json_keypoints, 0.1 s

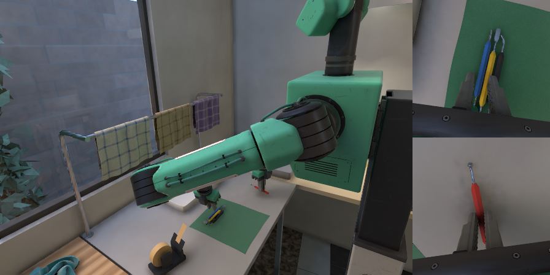R 371 -247 36, -1 0 -100, -27 -96 0, 11. L 496 45 52, 2 -36 -93, -100 -6 1, 20. Base. Camera -40 773 730, 56 -75 -34, -81 -58 -5
{"right": {"points": [372.6, -246.5, 155.6, 375.6, -231.8, 35.5, 367.4, -261.5, 35.6]}, "left": {"points": [494.2, 88.3, 164.6, 476.1, 44.3, 52.6, 515.8, 46.6, 52.3]}, "base": [0.0, 0.0, 0.000]}

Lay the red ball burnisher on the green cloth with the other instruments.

{"right": {"points": [378.3, -231.1, 172.9, 379.3, -217.6, 52.8, 375.1, -245.1, 52.9]}, "left": {"points": [493.5, 97.5, 185.5, 479.6, 55.7, 72.1, 518.8, 62.6, 71.7]}, "base": [-0.1, 0.0, 0.000]}
